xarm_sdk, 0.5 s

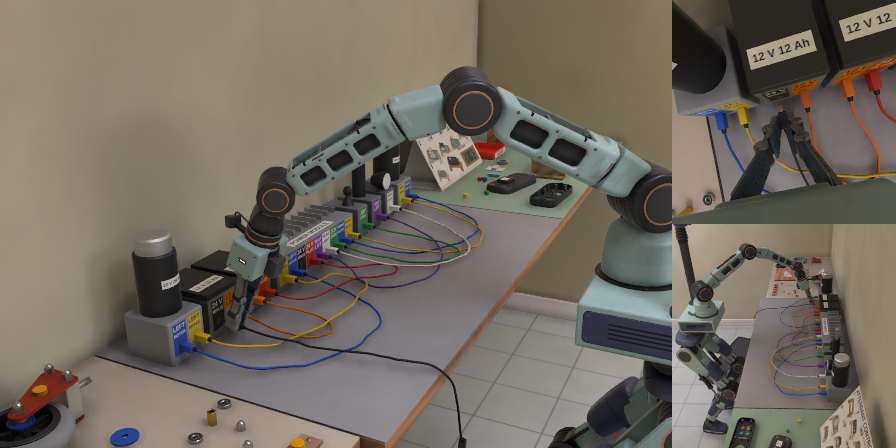R 682 321 52, 38 1 -93, 2 -100 0, 12. Base. Camera -121 1290 661, 49 -81 -33, -86 -50 -3
arm.set_servo_cartesian([682.1, 321.4, 52.2, -179.8, -22.2, 1.0])
arm.set_gripper_position(75)
base.move(0.0, 0.0, 0.0)

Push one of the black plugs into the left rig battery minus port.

arm.set_servo_cartesian([700.4, 320.2, 52.5, -179.6, -22.6, 0.9])
arm.set_gripper_position(3)
base.move(-0.1, 0.0, 0.0)
